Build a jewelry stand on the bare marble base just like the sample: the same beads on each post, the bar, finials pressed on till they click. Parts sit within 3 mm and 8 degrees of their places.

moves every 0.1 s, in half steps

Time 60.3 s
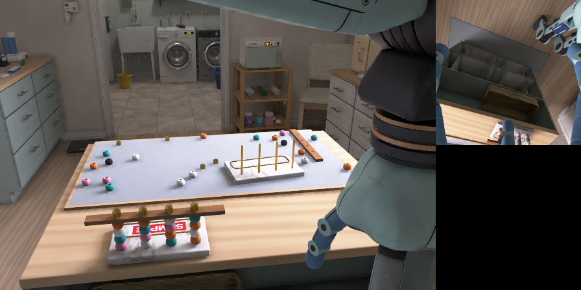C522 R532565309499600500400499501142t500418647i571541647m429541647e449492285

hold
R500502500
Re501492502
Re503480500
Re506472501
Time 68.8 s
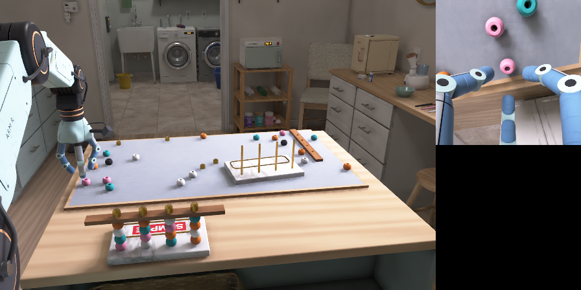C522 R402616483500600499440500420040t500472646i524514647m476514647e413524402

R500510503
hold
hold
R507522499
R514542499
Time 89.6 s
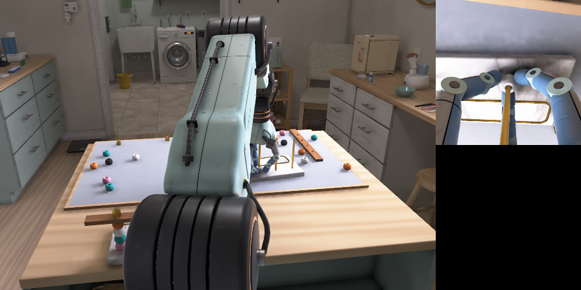C522 R526620491504600504404503528020t500482647i515508647m485509647e506523411

Rt500497500i503502500m498502500
Rt500495500i505503500m496503500
Rt500490500i510506500m491506500
Rt500493500i508505500m492504500
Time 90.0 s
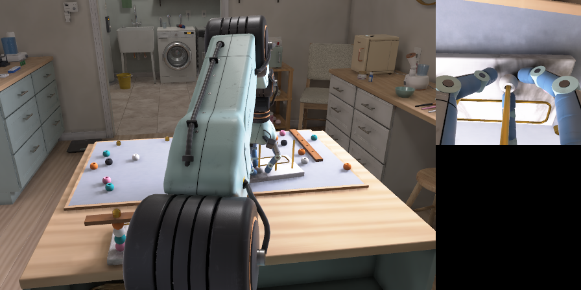C522 R526620491504600504404503528034t500474647i521512647m479513647e506523411

Ri507505500
Rt500499500i505503500m498500500
Ri503503500
R500496500
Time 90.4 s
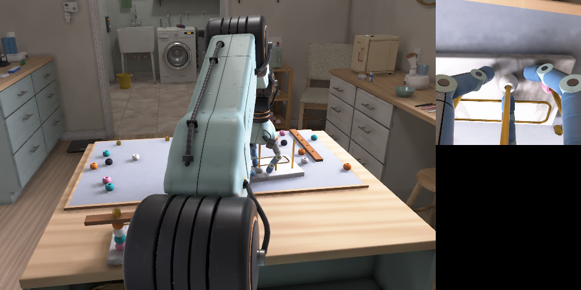C522 R526620491504600503404503528042t500472647i526515646m475514647e506523411

R500474500497500505500i501501500
R500446500493500508500i499499500
R500422500i498498500
R497408500497500502500
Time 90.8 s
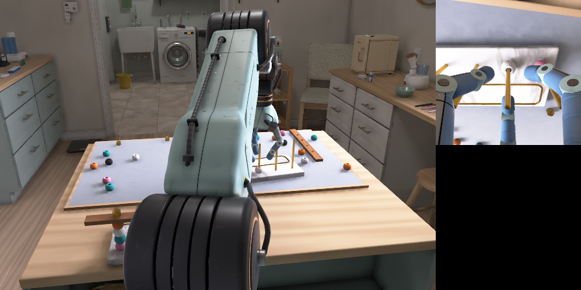C522 R526606491500600501404500528041t500472647i525515646m475514647e507521410

R483406498
R462414497500498500500
R433436497500496500500
R412462496500496500500
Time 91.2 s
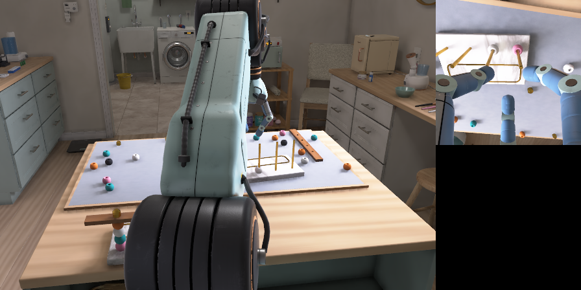C522 R516590491500600501404500527041t500472647i525514646m475514647e502513406

R398482497498496501500
R395494496498494501500
R395502494
R398500494500496500500
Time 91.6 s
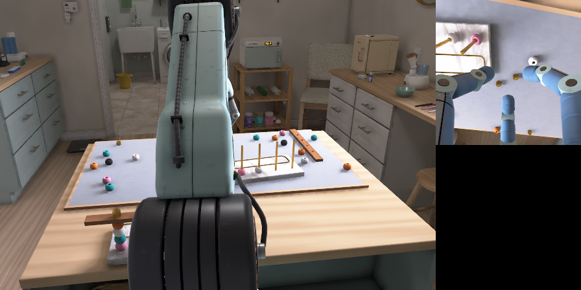C522 R493589489500600500403500524041t500472647i525514646m475514647e492509404

R395500494500494500500
R394500495500494500500
R395500496498496501500
R397500495500496503500
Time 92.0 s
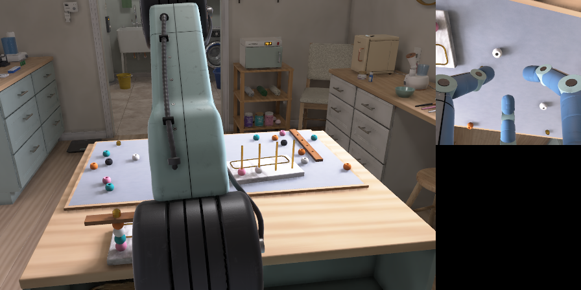C522 R470589488500600500402500520041t500472647i525514646m475514647e481510403

R395502494501494502500
R397500495500494500500
R398502494498496501500
R397506495500496503500
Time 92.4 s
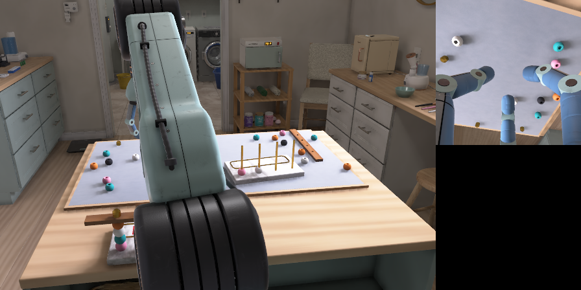C522 R447589487500600500401500516041t500472647i525514646m475514647e470513404

R399516495501496502500
R399526495500496500500
R407542495500496500500
R418558496501496502500
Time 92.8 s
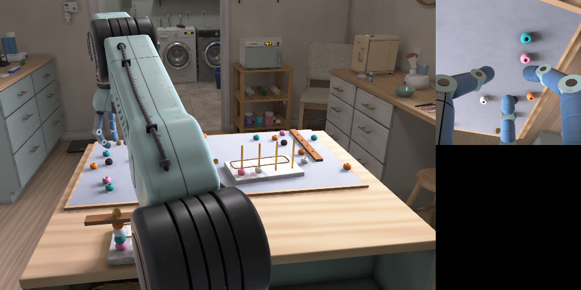C522 R426596486501600500401501513041t500472647i525514646m475514647e459523405

R440572499501496502500
R462578500
R479570499
R492554499
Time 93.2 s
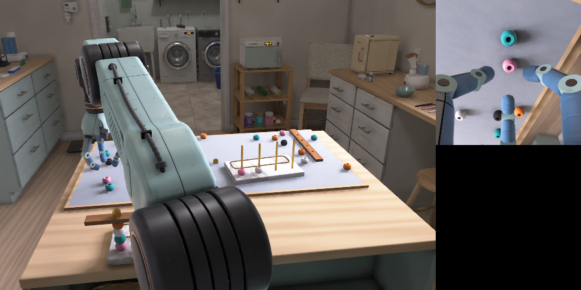C522 R418612485500600500401500512041t500472647i525514646m475514647e454533407

R497530500
hold
hold
hold
R500516500498498501500
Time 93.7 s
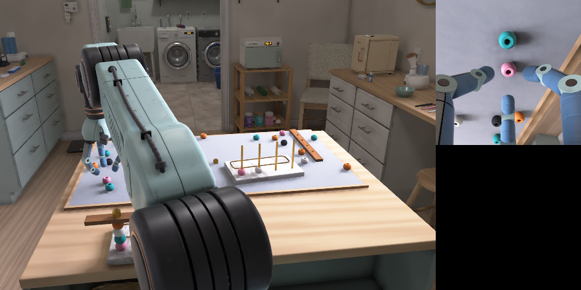C522 R418614485500600500401500512041t500472647i525514646m475514647e453534408

R500532500
R500538500
R498532501
R500524500
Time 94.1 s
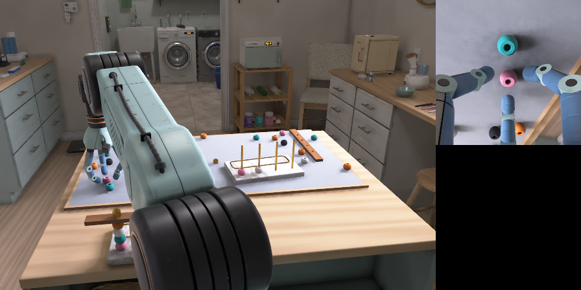C522 R418621485499600500401500511041t500472647i525514646m475514647e453538409

R500516500
R500506500
R500502500
hold
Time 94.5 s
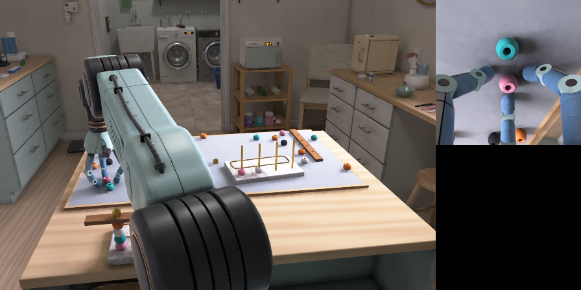C522 R418624485499600500401499511041t500472647i525514646m475514647e453539409

hold
Rt500505500i496498500m505497500
hold
Rt500505500i496498500m506497499
Rt500505500i496498500m506497499
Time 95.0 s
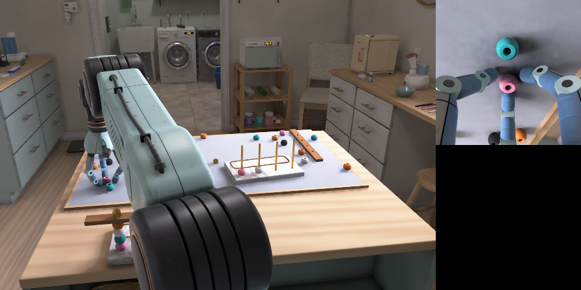C522 R418624485499600500401499511030t500478647i521512646m481511647e453539409

Rt500505500i496498500m505497500
Rt500505500i496498500m504498500
Rt500505500i496498500m504498500
Rt500505500i496498500m505497500
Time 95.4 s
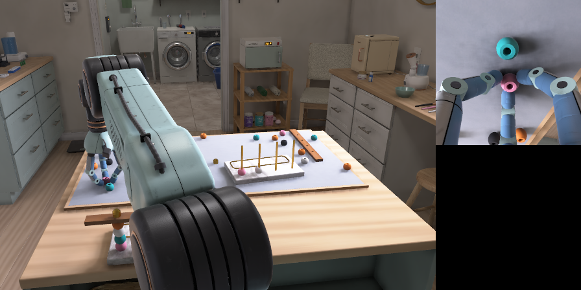C522 R418624485499600500401499511020t500483647i517510647m485508647e453539409

Rt500501500i500499500m501500500
Rt500504498i495497498m505497497
Rt500505497i493496496m507496496
hold
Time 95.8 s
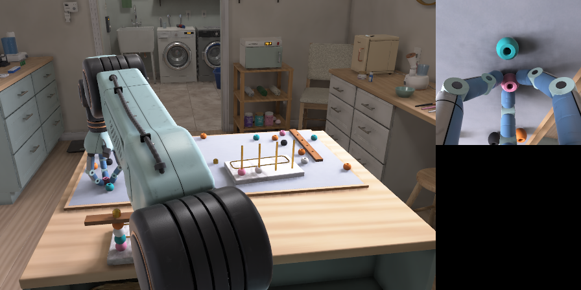C522 R418624485499600500401499511018t500484647i516510646m486508647e453539409

Rm506497497
hold
R500490500i495496498
R500474500500500497500
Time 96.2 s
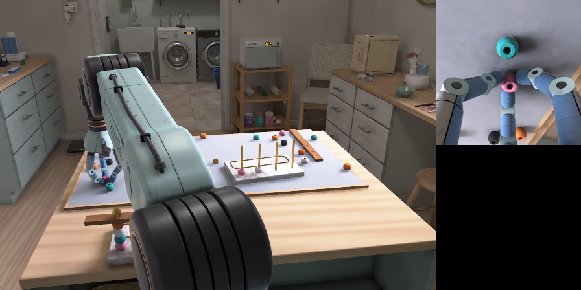C522 R418622485500600500401500511018t500484646i516509646m486508646e453538409

R500452500
R502434499
R510418500
R524410501500502500500i493497497
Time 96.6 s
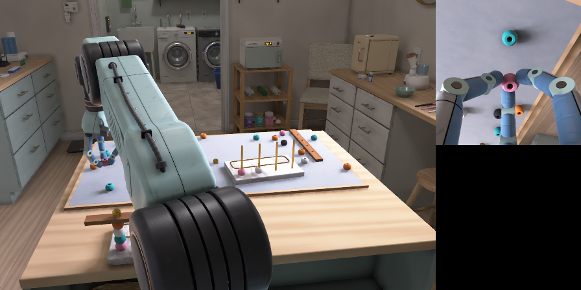C522 R419606485501600500401501511018t500484646i517509647m486508646e454532407

R547414504500504500500
R569432504500504500500
R586450506500504500500
R596466505499504498500
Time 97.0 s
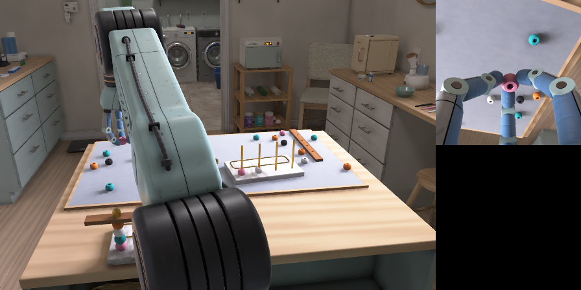C522 R435593487500600501401500514018t500484646i516510646m486508646e462520405

R599480506499504498500
R602490506500504500500
R605494506500506500500
R605496506499506498500
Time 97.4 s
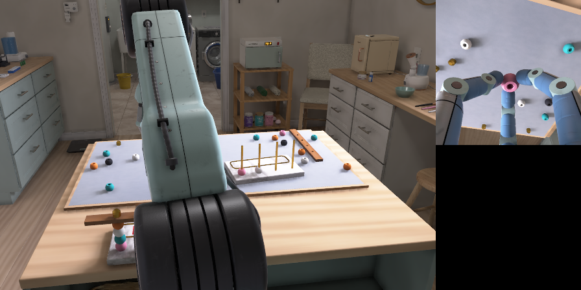C522 R458590488500600500402500518018t500484646i516510646m486508646e473512404

R602500506499504498500
R603500508500504500500
R603500508500504500500
R603500508500504497500
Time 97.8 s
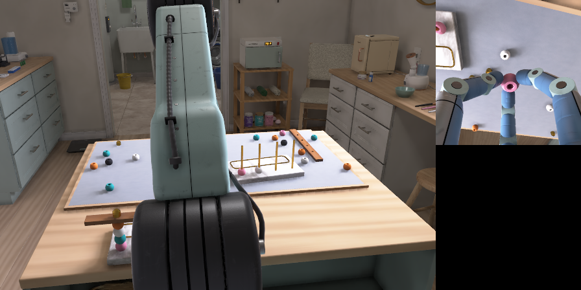C522 R481590489500600500402500521018t500484646i516510646m486508646e483510404

R599500506500506497500
R602498506
R605500506500504500500
R605500506500506500500
